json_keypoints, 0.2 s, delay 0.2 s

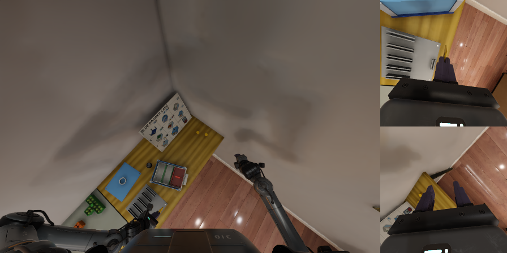R 315 -310 998, 36 -9 -93, -91 -26 -33, 48. L 6 195 962, 10 -27 -96, -53 -83 18, 2. Base. Head 0 69. Camera 216 0 1846, 36 0 -93, 0 -100 0
{"right": {"points": [271.9, -299.6, 1109.5, 346.2, -301.1, 1009.4, 284.7, -318.7, 986.9]}, "left": {"points": [-6.4, 227.3, 1077.2, 0.1, 186.2, 964.2, 11.5, 204.0, 960.4]}, "base": [0.0, 0.0, 0.000], "head": [0.000, 1.198]}

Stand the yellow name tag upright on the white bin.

{"right": {"points": [272.2, -300.5, 1109.9, 346.6, -302.2, 1009.8, 285.1, -319.9, 987.4]}, "left": {"points": [78.8, 165.1, 1079.3, 89.4, 113.3, 971.1, 97.7, 130.6, 965.5]}, "base": [-0.2, 0.1, 0.000]}
